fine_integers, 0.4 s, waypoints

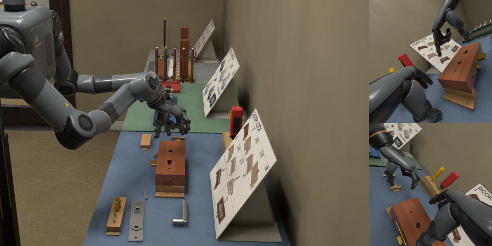R 528 131 153, 1 0 -100, 89 45 1, 58, tips 17 -3 125, 28 100 125, 6 43 78, -13 40 66. L 549 293 90, 17 -32 -93, -76 56 -33, 64, tips 17 -6 124, 27 -87 125, 6 -87 124, -13 -40 67. Base. Camera 586 -1481 826, 0 93 -37, 100 1 3
52817,13112,15342,16474,26693,71,5825,1743,-332,12460,2846,10018,12534,560,4267,7840,-1310,3993,6560,54854,29270,8993,-13449,27591,-5725,6415,1680,-629,12360,2720,-8676,12470,560,-8713,12428,-1310,-4028,6702,0,0,0

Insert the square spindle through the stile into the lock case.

52772,12794,15338,16521,26639,130,7056,1728,-1234,12176,2930,10293,12408,560,4367,7540,-1329,3995,6618,54838,29252,9003,-13449,27591,-5725,6442,1689,-596,12359,2730,-8670,12462,560,-8752,12429,-1312,-4021,6704,1,0,-1
